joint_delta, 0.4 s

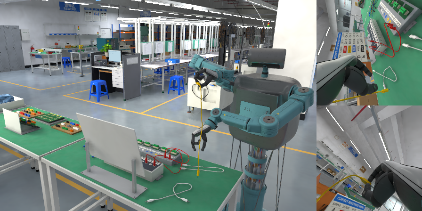R joints 127 22 -103 111 29 -98 99, 570 -100 572, 79 -21 -58, 56 -15 81, 0, tips 19 35 106, 19 56 108, 7 44 63. L joints 71 -4 -84 79 18 -79 27, 537 -82 199, 41 40 -82, -71 71 0, 15, tips 15 -26 124, 16 -68 125, 7 -44 74. Torso joints 382. Base. Camera 1548 744 832, -62 -73 -28, -76 65 1

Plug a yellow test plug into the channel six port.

Rt501517491i504483488m500500500 L500500500500500500500499t500500501i500500500m500500500 B500500500
